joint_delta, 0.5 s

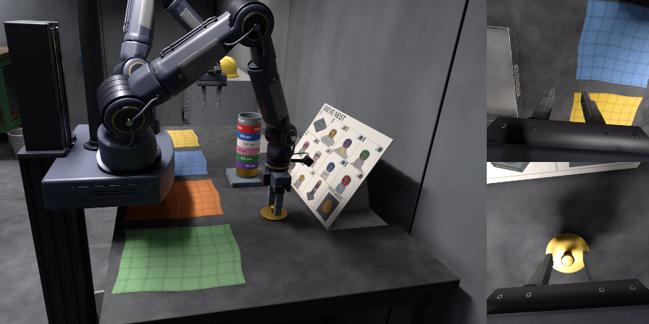R joints -11 57 -12 102 -24 25 26, 460 -155 31, 0 0 -100, 1 -100 0, 50. L joints 24 11 -3 115 -23 47 -101, 346 381 212, 0 -1 -100, -100 -1 0, 44. Torso joints 573. Base. Camera 133 -1077 552, 22 90 -37, 97 -22 5

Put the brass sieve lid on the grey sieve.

R500513497496499491503460 B500500500
